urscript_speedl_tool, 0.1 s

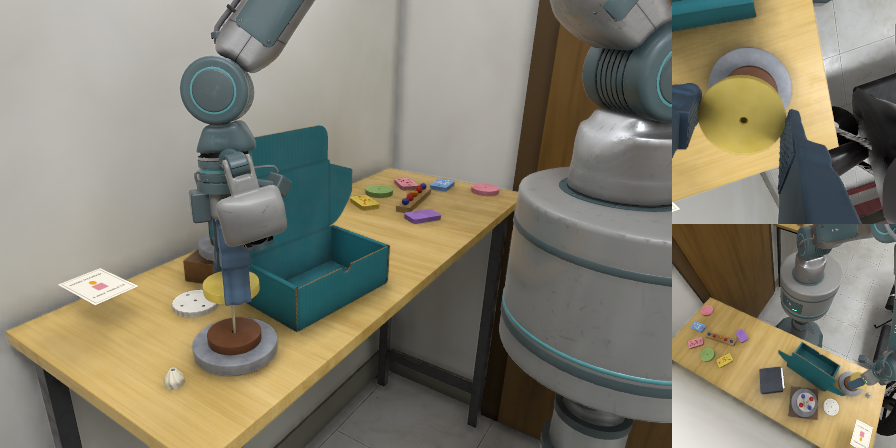R -123 323 572, 4 99 -13, 34 -13 -93, 72. Camera 434, 0 37 93, 100 -1 0

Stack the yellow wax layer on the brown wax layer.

speedl(in_tool([0.002, -0.013, 0.093, 0.00, 0.00, 0.00]), a=5)
rq_move(61)
